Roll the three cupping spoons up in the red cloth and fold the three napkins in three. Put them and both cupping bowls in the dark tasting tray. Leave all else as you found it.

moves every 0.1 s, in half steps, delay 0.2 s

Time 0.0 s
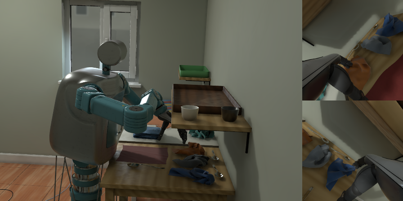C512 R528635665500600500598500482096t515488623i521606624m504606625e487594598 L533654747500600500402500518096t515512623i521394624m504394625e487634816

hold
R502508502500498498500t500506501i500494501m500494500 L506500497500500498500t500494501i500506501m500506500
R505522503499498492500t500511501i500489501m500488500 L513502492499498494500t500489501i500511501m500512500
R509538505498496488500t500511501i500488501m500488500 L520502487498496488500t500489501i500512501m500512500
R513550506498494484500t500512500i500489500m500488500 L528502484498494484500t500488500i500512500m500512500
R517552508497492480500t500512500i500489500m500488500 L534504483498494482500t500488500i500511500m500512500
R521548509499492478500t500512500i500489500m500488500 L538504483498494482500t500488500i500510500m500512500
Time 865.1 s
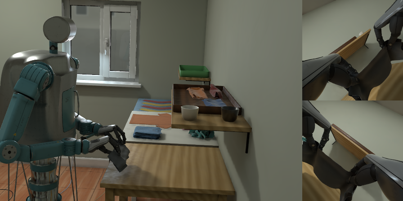C512 R467648653574565517563424514000t514540626i521552626m502550627e362628591 L470649692571565472439576523000t516464626i524451625m505450626e378627771

R556450496497500508500 L556450496503500506500
R552448497499500506500 L552448497503500506500e580494511
R548446497499500506500 L550444495503500506500e582490509
R548442497499500506500 L548442497503498506500e579490503
R546440498499500506500 L546440498
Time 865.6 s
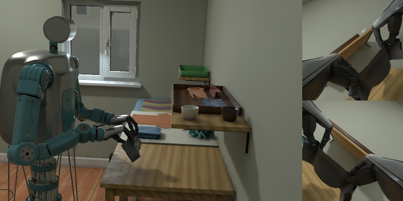C512 R482635652570569516568428515000t514540626i521552626m502549626e380630588 L485635691567569474435572525000t516464626i524451625m505450626e395629771

R544438498499502504500 L544438498501498504500
R540436498499502504500 L540436496501498506500
R536434497499502504500e572480498 L536434497503500506500
R532432496 L532434498503500504500
R528432496500500502500 L526432498500500502500
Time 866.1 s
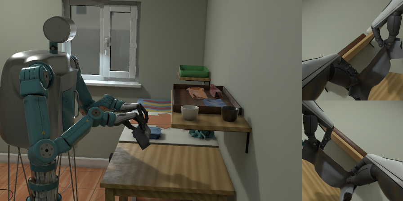C512 R492621651567573514571431515000t514540626i521552626m503549626e400627586 L495621690565572476432569525000t516464626i524451625m505450626e414626770

R522430499501500504500 L522430499500500502500e559472492
R520426499 L522426499500500502500
R520426499498500502500 L522426499500500502500
R520426499 L520426499501500504500
R520426499500500502500 L518426500
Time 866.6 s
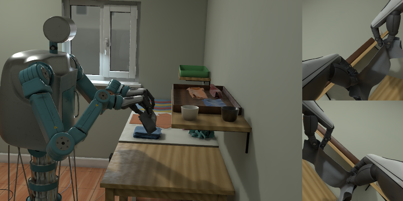C512 R500601651565575514573434515000t514540626i521552626m503549626e417621587 L503601690563574477430567526000t516464626i525451625m505450626e430619767

R520426499e562456508 L518424500
R518420498500500502500e562450510 L518420500502500502500
R518414498e561446516 L518416500
R518414498 L518414500
R518416500 L518416500
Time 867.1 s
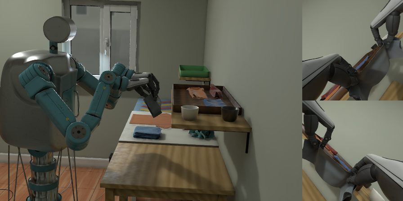C512 R504583650564576513574435516000t514540626i521552626m503549626e433611590 L507583689561576477429565526000t516464626i525451625m505450626e445609761

R520424499498500502500 L520424499
R522436499 L522436499500500502500
R528452498 L528452498
R536466497 L536466497e519466493
R550478495500500500500 L550478497500500500500
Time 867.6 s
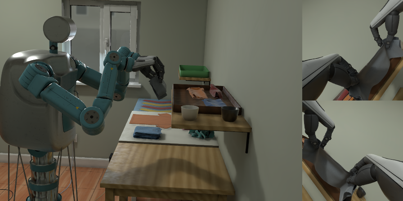C512 R510561650562577513575436516000t514540626i521552626m503549626e446597595 L513561689560577478428564527000t516464626i525451625m505450626e457595755

R564482495 L564482497
R576486496500500502500 L576486496500500502500
R582488493 L582488495
R582492493 L584492494
R580496493 L580498495
